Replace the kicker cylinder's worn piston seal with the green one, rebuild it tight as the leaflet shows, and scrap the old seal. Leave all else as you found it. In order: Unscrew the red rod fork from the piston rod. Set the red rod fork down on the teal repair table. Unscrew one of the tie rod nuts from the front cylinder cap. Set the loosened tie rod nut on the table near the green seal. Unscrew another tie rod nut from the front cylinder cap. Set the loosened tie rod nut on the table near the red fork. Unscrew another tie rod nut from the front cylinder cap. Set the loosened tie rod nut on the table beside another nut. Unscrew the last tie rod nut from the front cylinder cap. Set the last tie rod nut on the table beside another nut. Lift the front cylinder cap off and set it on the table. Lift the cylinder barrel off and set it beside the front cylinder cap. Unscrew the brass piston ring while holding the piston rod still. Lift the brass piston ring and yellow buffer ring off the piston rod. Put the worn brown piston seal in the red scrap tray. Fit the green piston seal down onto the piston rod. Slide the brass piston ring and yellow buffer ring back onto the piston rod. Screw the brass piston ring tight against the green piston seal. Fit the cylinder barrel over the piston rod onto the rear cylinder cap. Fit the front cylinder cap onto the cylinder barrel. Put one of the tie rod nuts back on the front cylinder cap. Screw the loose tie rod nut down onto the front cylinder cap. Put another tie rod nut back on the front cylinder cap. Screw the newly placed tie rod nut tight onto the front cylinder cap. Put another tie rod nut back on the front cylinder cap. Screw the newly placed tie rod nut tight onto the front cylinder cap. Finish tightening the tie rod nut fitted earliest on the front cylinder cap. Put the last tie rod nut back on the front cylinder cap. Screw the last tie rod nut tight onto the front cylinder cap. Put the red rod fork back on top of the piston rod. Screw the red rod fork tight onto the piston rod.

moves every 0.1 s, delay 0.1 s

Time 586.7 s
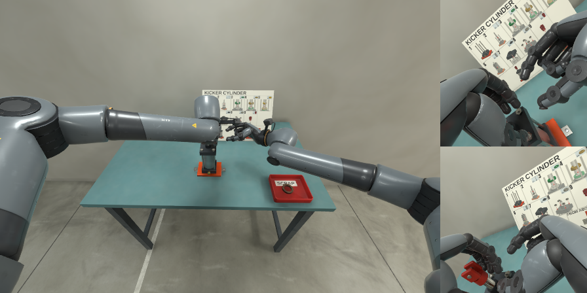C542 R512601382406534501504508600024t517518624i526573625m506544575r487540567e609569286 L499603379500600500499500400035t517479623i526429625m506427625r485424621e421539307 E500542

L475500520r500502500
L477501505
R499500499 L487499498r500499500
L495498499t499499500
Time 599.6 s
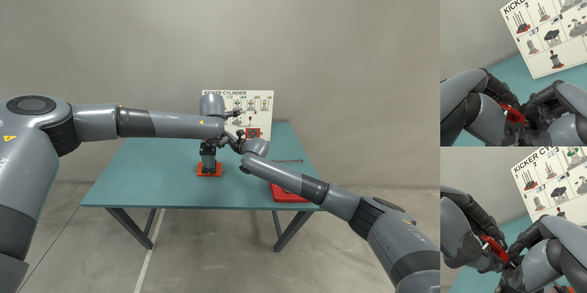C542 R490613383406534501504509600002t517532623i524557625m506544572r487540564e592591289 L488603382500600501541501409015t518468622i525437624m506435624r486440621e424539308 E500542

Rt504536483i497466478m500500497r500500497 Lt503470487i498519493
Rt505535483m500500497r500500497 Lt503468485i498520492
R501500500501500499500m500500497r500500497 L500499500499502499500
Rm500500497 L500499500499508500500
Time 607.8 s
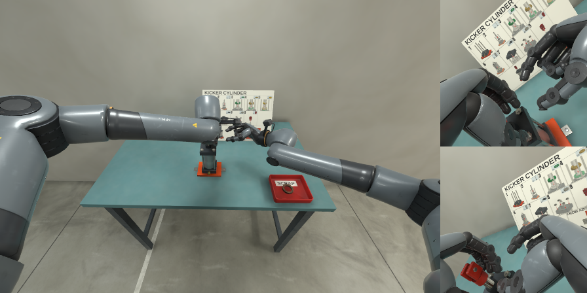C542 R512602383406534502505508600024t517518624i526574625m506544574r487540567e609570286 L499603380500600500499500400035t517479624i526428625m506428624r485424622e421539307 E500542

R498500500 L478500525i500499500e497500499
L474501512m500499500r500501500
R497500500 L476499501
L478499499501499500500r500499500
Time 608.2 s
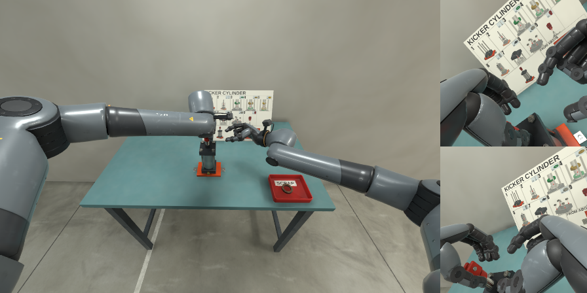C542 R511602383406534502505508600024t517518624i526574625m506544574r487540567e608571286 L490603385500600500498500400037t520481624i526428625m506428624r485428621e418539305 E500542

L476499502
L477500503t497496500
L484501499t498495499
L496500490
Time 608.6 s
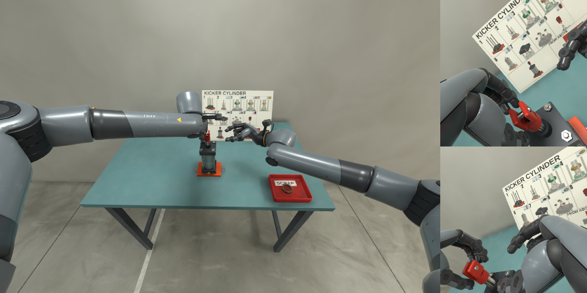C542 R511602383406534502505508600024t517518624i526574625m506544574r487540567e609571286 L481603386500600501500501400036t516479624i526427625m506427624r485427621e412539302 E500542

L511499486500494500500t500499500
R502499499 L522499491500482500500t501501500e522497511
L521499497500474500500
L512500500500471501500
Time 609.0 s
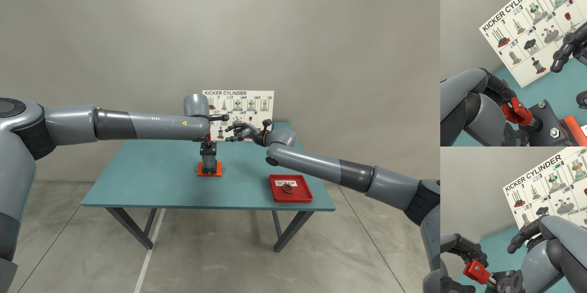C541 R511602383406534502505508600024t517518624i526574625m506544574r487540567e608571287 L488603382501600501522501402035t517479623i526427625m506427624r485427621e418538306 E500542

L503501501500477501500
L499500500500490500500
hold
L499499499500500500500
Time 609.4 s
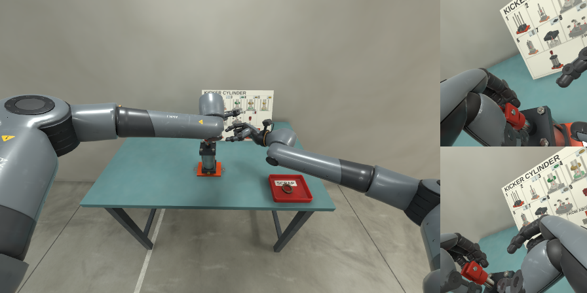C542 R511602383406534502505508600024t517518624i526574625m506544574r487540567e608571286 L488603382500600501541500409035t517479623i526427625m506427624r485427621e423539307 E500542

hold
hold
hold
R501500500 L500500501
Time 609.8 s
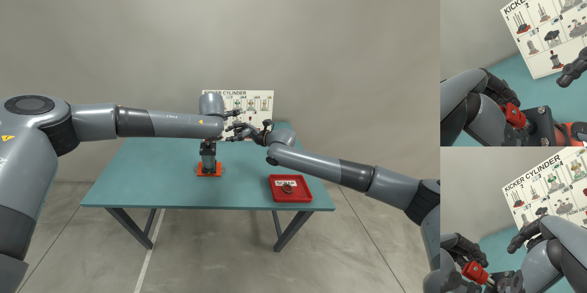C542 R511602383406534502505508600024t517518624i526574625m506544574r487540567e608571286 L488603382500600501541500409035t517479623i526427625m506427624r485427621e423539307 E500542

hold
L501500500
hold
hold
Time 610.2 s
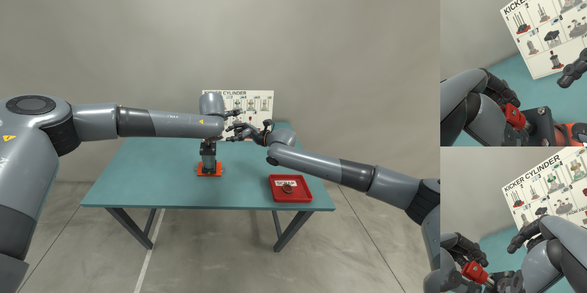C542 R512602383406534502505508600024t517518624i526574625m506544574r487540567e608570286 L489603382500600501541500409035t517479623i526427625m506427624r485427621e424539308 E500542

R493503500t500503500i500498500
R483508500t500504500i500497500
R473513500t501516497i499486497m500500498r500500498
R467516501t500503500i500497500m500500501r500500501
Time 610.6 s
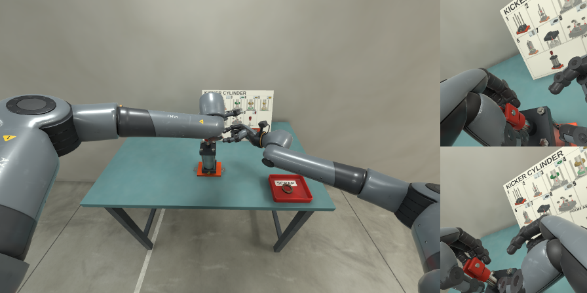C542 R505606383406534501504508600016t517524623i526569624m506544574r487540566e604578287 L489603382500600501541501409035t517479623i526427625m506427624r485427621e424539308 E500542

R467516500t500512498i499490498m500500499r500500499
R471515500t499494501i500505502m500500501r500500501
R478511500
R484508500t500493501m500500501 L500500499
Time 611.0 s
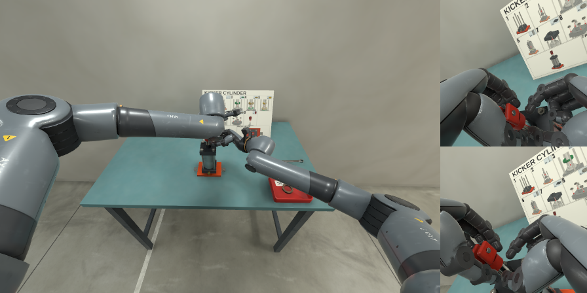C542 R493612383406534501504508600013t517526623i525567625m506544574r487540566e594590289 L489603382500600501541500409035t517479623i526427625m506427624r485427621e424539308 E500542

R491504500
hold
hold
R500500499
Rt500503500i500496500 Lt500498500i500503500m500502500r500503500
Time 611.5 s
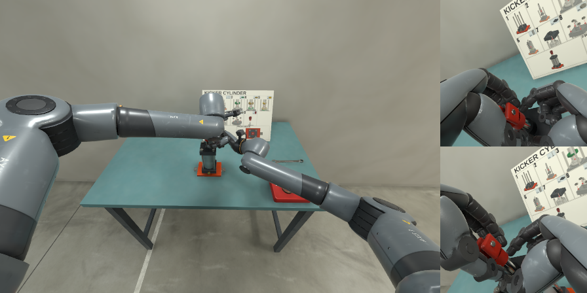C542 R490613383406534502505508600017t517523623i526569625m506544575r487540567e592592289 L489603382500600501541500409035t517479623i526427625m506427624r485427621e424539308 E500542

Rt500505500i500494500 Lt500496500i499506500m500505500r500505500
Rt500505500i500494500
Rt500504500i500494500 Lt500496500i499506500m500505500r500505500
Rt500504500i500494500 Lt500497500i499506500m500499500r500505500
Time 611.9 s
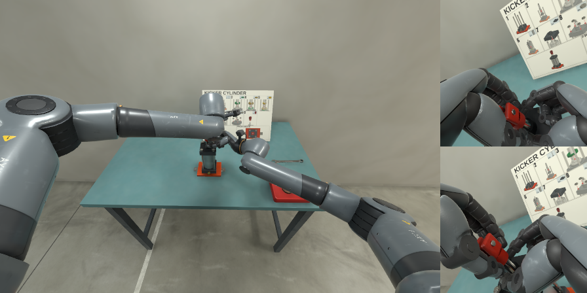C542 R490613383406534502505508600010t517528623i525564625m506544575r487540567e592592288 L489603382500600501541500409027t517476623i525433625m506431625r486432621e424539307 E500542

Rt500504500i500494500 Lt500497501i499506500r500505500
Rt499499500i499493500 Lt500497501i500501500r500505500
Rt500501500i500496500 L500500500t500496500i500500499r500505500
Rt501515496i499485494m500500499r500500499 Lt500498499i500504499m500501500
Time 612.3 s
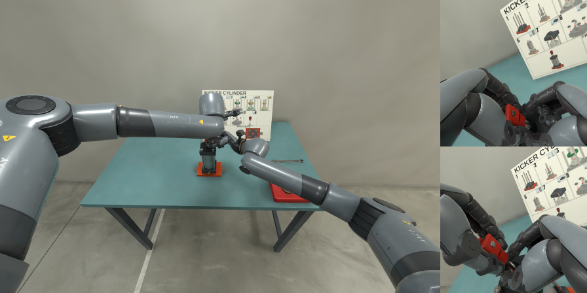C542 R490613383406534502505508600006t517529624i524558626m506544575r487540567e592592289 L488603382500600501541500409023t517473624i525436625m506430625r486438621e424539308 E500542

Rt503529489i498473485m500500497r500500497 Lt501488497i499510498m500504499
Rt505538482i497465477 Lt502479493i499515496m500507498
Rm500500497r500500497 Lt503476492i499515495
Rt505537483i497465478m500500497r500500497 Lt503482494i499513496m500503499
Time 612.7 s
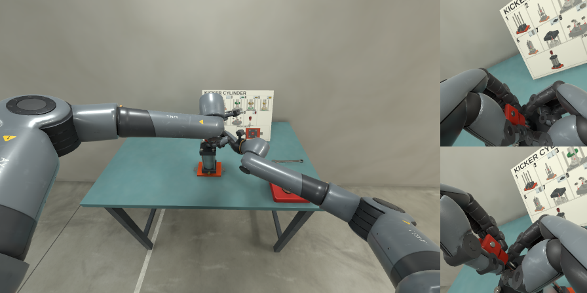C542 R490613383406534502505508600002t516532623i524556625m506544572r487540564e592592289 L489603382500600501541500409017t516470623i525439625m506433624r486441621e424539308 E500542

R500500500m500500497r500500497 Lt503479493i499515495m500504499
Rt506536483m500500497r500500497 Lt504476491i499517493m500505498
hold
Rm500500497r500501497 Lt504474491i498518493m500507498r500502500
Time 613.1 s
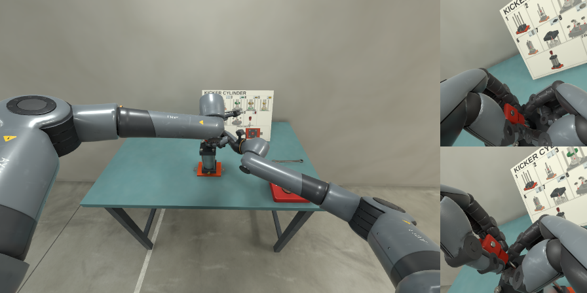C542 R490613383406534501505509600001t516532623i524556625m506544568r487540560e592591289 L489603382500600501541501409016t516469623i525439625m506433624r486441621e424539308 E500542

L499499500500501500500
L499499500499508500500
Ri497464477m500500497r500501498 L499499500499516500500t505471488i498520492m500507497
L499499499500523500500t505468486i498522491m500508497e482495492
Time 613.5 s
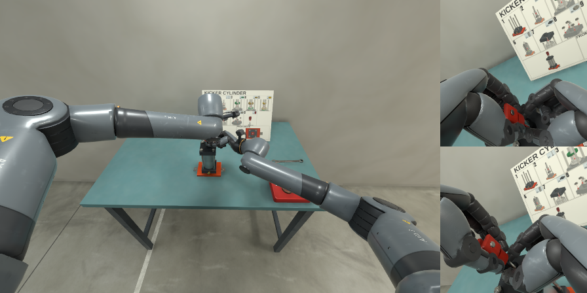C542 R490613383406534501505509600001t516532623i524556625m506544565r487541557e592591289 L488603382500600500530500405016t517468623i525439625m506434624r486442621e421540307 E500542

L499499499500528500500t505465483i498524489m500509496
L499499499500529500500t504466484m500509497
L499499500500529500500i498525489m500508497
L499499500499526500500
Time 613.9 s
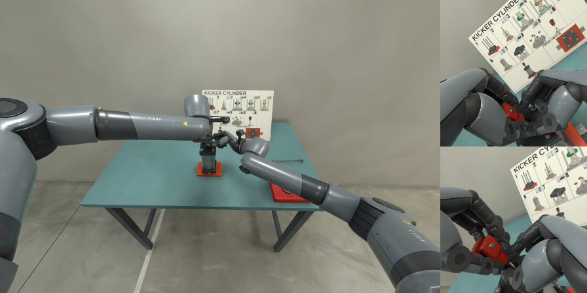C542 R490613383406534502505509600002t517532623i524556625m506544564r487542556e592592289 L489604382500600501490501401013t520466623i525439625m506435623r486442621e413539303 E500542

L497498500500521500500
L497498501500512499500t500469485i498520491m500510496
hold
L495498502500501500500m500512496
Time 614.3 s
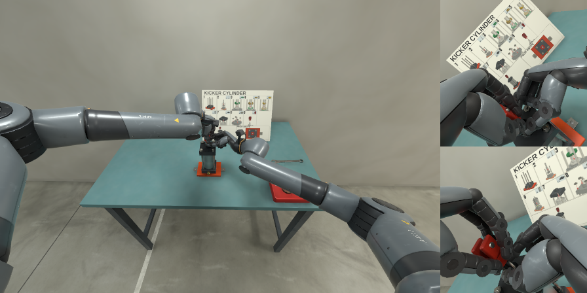C542 R490613383406534502505509600001t517532623i524557625m506544563r487542556e591592289 L489604381501600500470500405004t519462622i524451621m506432624r486442621e411539302 E500542

Li499509496m500516494r500503499
hold
L495498503500500500500
L494498503500506500500
L494498503501512500500
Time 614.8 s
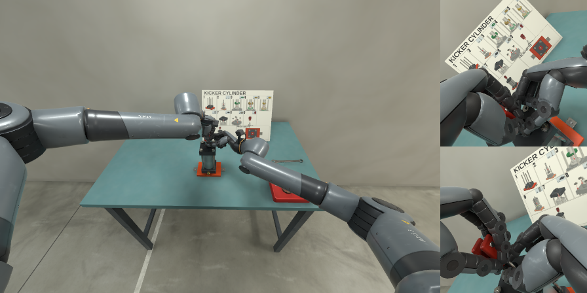C542 R490613383406534502505509600001t517532623i524557625m506544563r487542556e591592289 L489604381500600500468500405004t519462622i524451621m506433624r487443621e410539301 E500542

L494498503501517500500e496495497
L494498504500520501500t499471486i499508497
L494498504500519501500
L494498504501516500500t498473486i499509496r500506497
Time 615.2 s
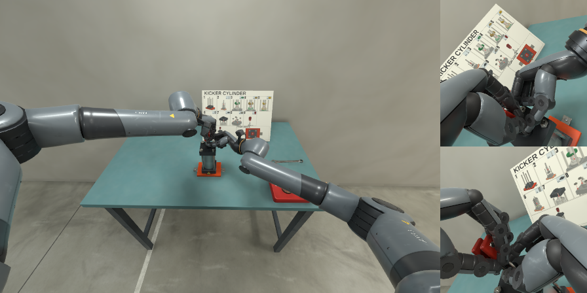C541 R490613383406534502505508600001t517533623i524557625m506544563r487542556e591592289 L489604381500600500444500417003t521461621i524450622m506434624r487444621e409538301 E500542

L494498505501509500500
Lt496473487i499512495m500517494
hold
hold
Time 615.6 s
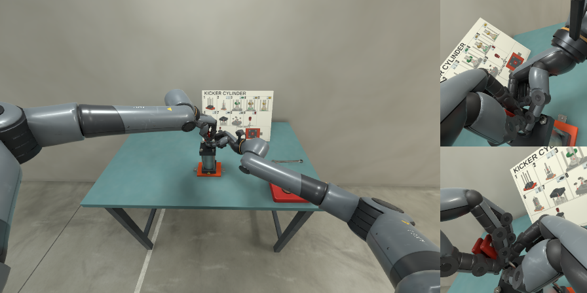C541 R490613383406534502505509600001t517533623i524557625m506544563r487542556e591592289 L489604381500600500435501424002t521461622i524450623m506435624r487447619e409539301 E500542

Rt504528489i498471485m500501500r500501500 Lt495471486m500517493r500503499
R500500499t501510497i499490496
R501500499t500499500i500501500m500499500r500499500
R501499500t500498500m500499500r500499500 Lt494471485
R501499501t500497500i500500499
R502499501t500497500i500501499
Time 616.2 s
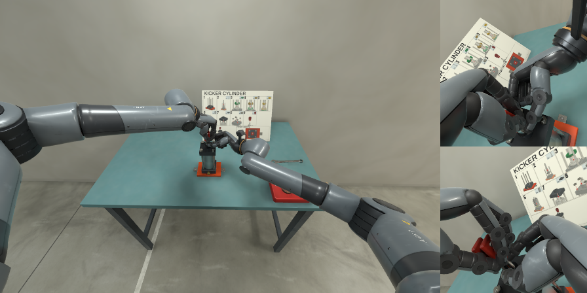C541 R491613383406534502505508600004t517531623i525560626m506544563r487542556e592591289 L489604381500600500435500424001t521460622i524450623m506435624r487446620e409539301 E500542

R506497500t500495500i501505499m500500502r500500502 L494499505500497500500t493471485m500518492r500504498
R511494500t500491500i501512499m500500506r500499505 L494499505500493500500
R520489501t500489500i501513500m500499507r500498506 L494499505500486500500
R527486501t500492500m500500506r500498506 L494499504500480500500t493471485i499510496
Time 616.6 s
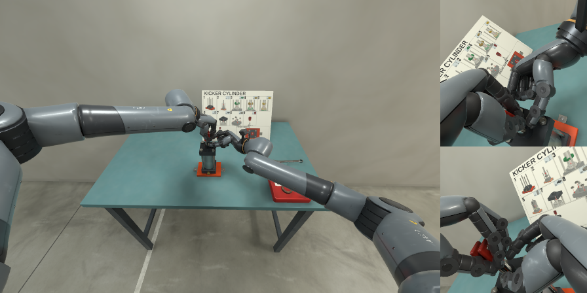C541 R495611383406534502505508600015t517524623i525567624m506543567r487541560e596588288 L489604381501600500441500419001t520461622i524451623m506434624r487445620e409539301 E500542

R531484501m500501505r500500505 L494499504501474501500
R530484500m500501504 L494499505501469501500i500507497m500519491r501508497e508498504
R523487500r500501502e519464499 L493499505500464500500i500504498m500520491r501510496e513497506
R514491500e512471501 L492499504500462500500e515499508
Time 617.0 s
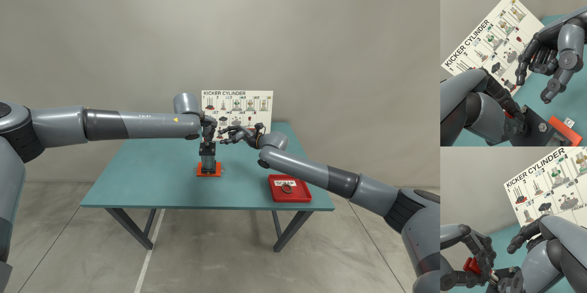C542 R508604383406534502505508600024t517518623i526574625m506544574r487540565e606574286 L490603381501600500476500403001t516461622i523455622m506433625r486441622e412538303 E500542

R506495501m500500501r500500501e505483501 L491499503500459501500i500502499r501512495e521500510
Re501494501 L490499503500458501500e526501511
R497499499 L491499502500459501500e529500511
L490499500500460501500e532501511
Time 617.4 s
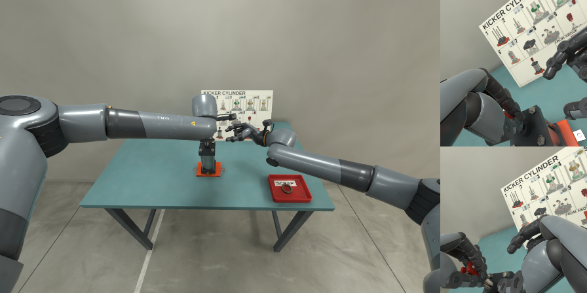C542 R511603383406534502505508600024t517518623i526574625m506544575r487540566e607570286 L490604382502600500533500406001t515461622i523454622m506432625r486441622e423539307 E500542

L490499499500462501500
L491499497500465501500
L491499496500470501500t498471485i500501499m500522490r501512494
L492499495499475501500t506468483i499512493m500515495r501507497
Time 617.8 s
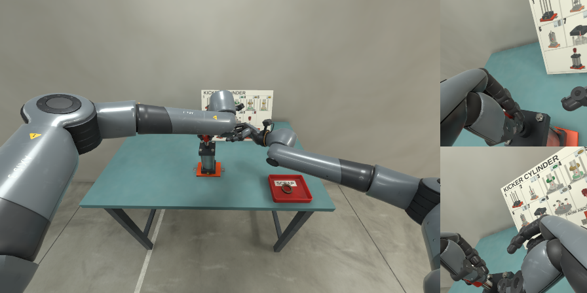C542 R511603382406534502505508600024t517518623i526574625m506544575r487540566e607570285 L489604383501600501576500435001t516461622i523454622m506432625r486441622e436541310 E500542

L493499494499482501500
R498497497500500500500 L494498493499488501500
hold
L495498493500497501500
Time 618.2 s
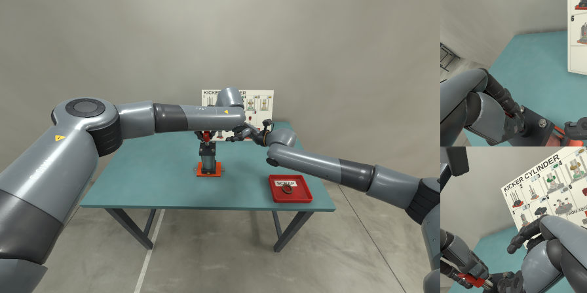C542 R511603382406534501505509600024t517518623i526574625m506544575r487540566e608569285 L489604383501600501588500453000t518460622i523455621m506432625r486442622e441543310 E500542

R498498496
hold
hold
hold
R498497495
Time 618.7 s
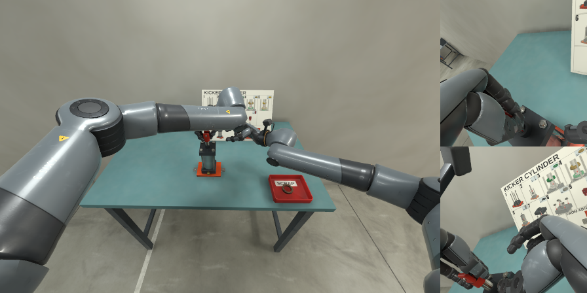C542 R511603382406534501505509600024t517518623i526574625m506544575r487540566e608569285 L489604383500600501588500453000t518460622i523455621m506432625r486442622e442543311 E500542

R497496494
R496495493
hold
hold
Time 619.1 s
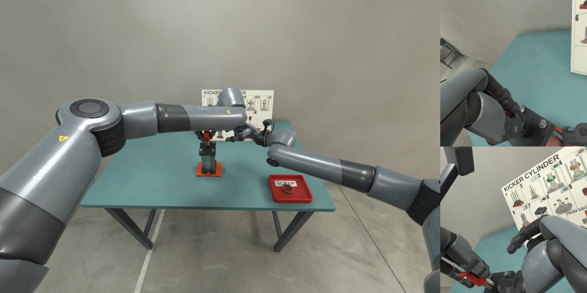C542 R511602381406534501505509600024t517518623i526574625m506544575r487540566e608571285 L489604383500600501589500453000t518460622i523455621m506432625r486442622e442543311 E500542

hold
R503496491500502498500t500498500i500503500 Lt503475487i499509495m500512496r500505498
R510495485500505495500t500492500i501508500 L495497493t501490496i500503498m500505499r500502499
R519494477499509493500t500487500i501513500 Lt500501500i500499500m500499500r500499500
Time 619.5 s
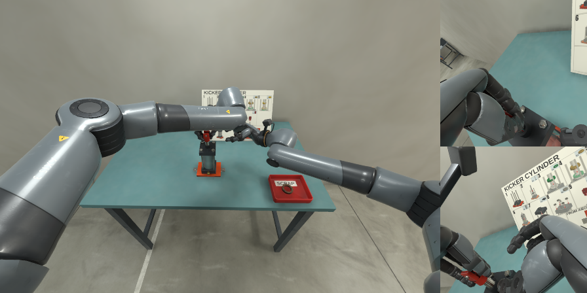C542 R512602380407536503507509599026t517517623i526575625m506544575r487540566e610574280 L489604383500600501589500453000t518460622i523455621m506432625r486442621e442543310 E500542

R525493472499512491500t500486500i501513500 L495496493i500499500r500499500
R532492466499515488500i501509500 L495495493t499501500i500499500m500498500r500498500
R537491461499517485500 L495493494t499501500i500499500m500498500r500498500
R538490459498518485500 L495485494t498506500i501494500m500495500r499494499
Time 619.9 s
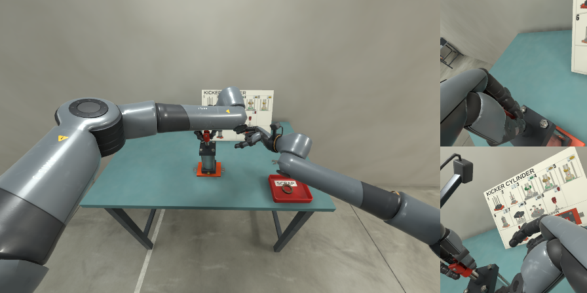C542 R526600369416550520528508596047t517503623i527590625m506544575r487540566e619579264 L489604383500600501589500454006t519463623i524451622m506430625r486439622e442542311 E500542

R536491460498517486500 L496476494t498514500i502482500m500491499r499490499e497486498
R532493465498515487500 L496467495500500500500t498521500i503473500m500487500r499490499
R526495471498513489500 L496464495500502500500t499523500i503470498m500484500r499488500
R520497481499509492500 L488470492500510500500t499520500i503467497m500483500r499485501
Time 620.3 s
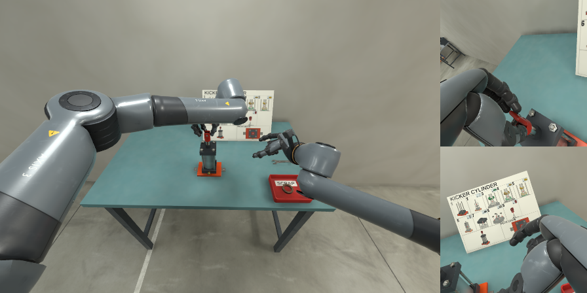C541 R542597356435566538552502586049t516502623i528590625m506544575r487540566e626570253 L488593383500600501589500454041t517480623i526427624m506419625r485429621e440536311 E500542

R514499488499506495500 L480480486499519500500t500514500i502484500m500485499r499484501
R507500494 L470491480499524500500i500496502m500492499r499486500
R501500497499501499500 L465500476499527500500i499504503m500498500e440491476
R499500499 L464504474499529500500m500503500e439494469
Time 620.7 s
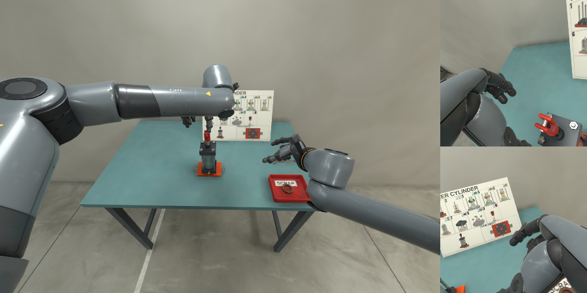C542 R548597351442570542558500581049t516502623i528590625m506544575r487540566e627567249 L478586375500600501572500430077t517497623i528406624m506403624r484411622e418531303 E500542

R499500500 L465504475499529500500m500504500e443497464
L465504475499528500500i500501500m500505500e446499458
L465504476499528500500e450501453
L465504476500529500500e456501449
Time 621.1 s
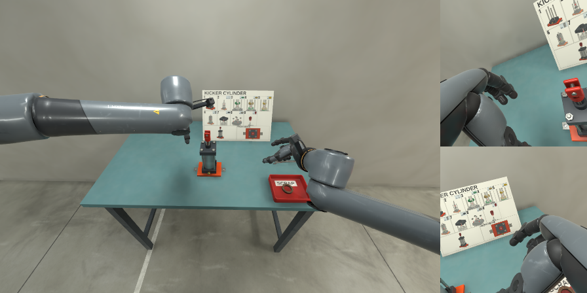C542 R548597351442570542559500581049t516502623i528590625m506544575r487540566e627567249 L463588365500600500536501407074t517498623i528408625m506407624r483409621e394531286 E500542

L465503476500528500500e463498446
L465503476499528500500
R500500500 L467504477499527500500
L471503481500524499500
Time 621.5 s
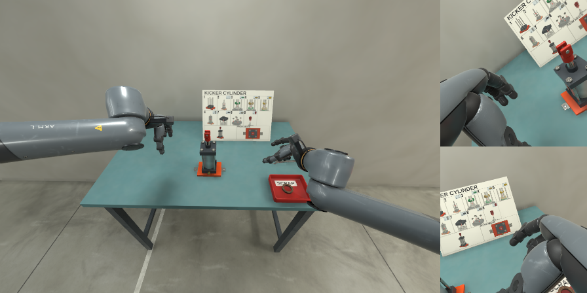C542 R548597351442570542558500581049t516502623i528590625m506544575r487540566e628567250 L448589355500600501494501400073t517498623i528409625m506408625r483409621e381530263 E500542

L475502484500520499500
L481501489499514500500
L488502492499509501500
L494501496499505500500
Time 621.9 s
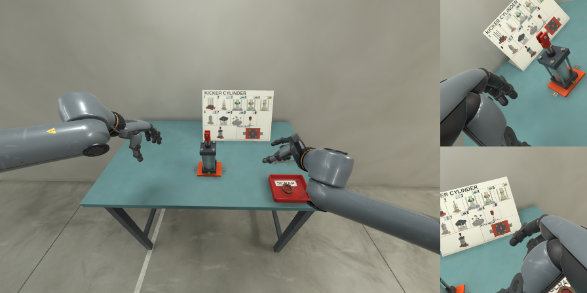C542 R548597351442570542559500581049t516502623i528590625m506544575r487540566e628567250 L439590349500600501468501405073t517498623i528409625m506408625r483409621e379529251 E500542

hold
L500499501500500500500
hold
L500500500
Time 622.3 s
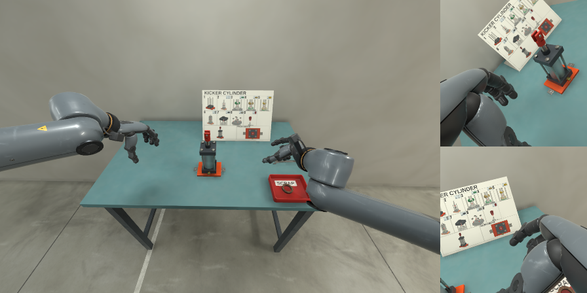C542 R547597351442570542559500581049t516502623i528590625m506544575r487540566e627567250 L438590348500600501465501406073t517498623i528409625m506408625r483409621e378529251 E500542

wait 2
R500500501
R501501502 L500500499
R502502503 L499500499
hold
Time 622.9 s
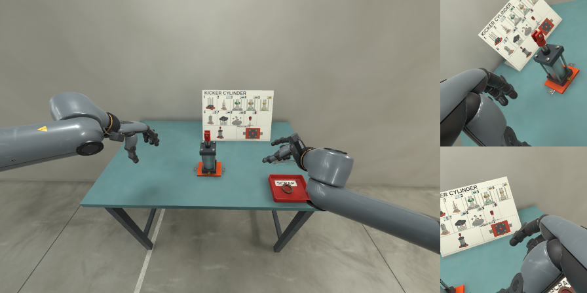C542 R548597352442570542559500581049t516502623i528590625m506544575r487540566e627567250 L438590348500600500465501406073t517498623i528409625m506408625r483409621e378529250 E500542

hold
hold
hold
hold
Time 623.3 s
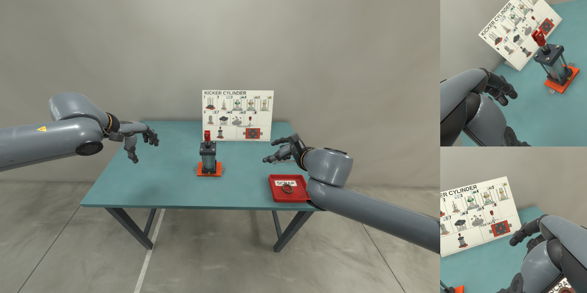C542 R548597352442570542559500581049t516502623i528590625m506544575r487540566e627567250 L437590348500600500465501406073t517498623i528409625m506408625r483409621e378529250 E500542

hold
hold
hold
hold
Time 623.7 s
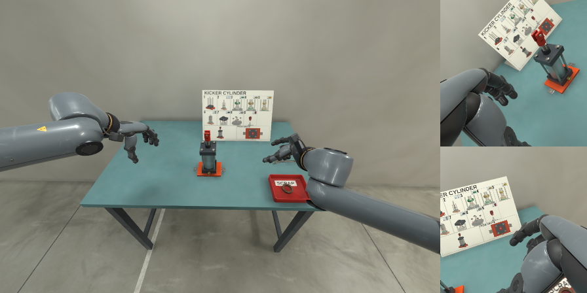C542 R548597352442570542559500581049t516502623i528590625m506544575r487540566e627567250 L437590348500600500465501406073t517498623i528409625m506408625r483409621e378529250 E500542

done
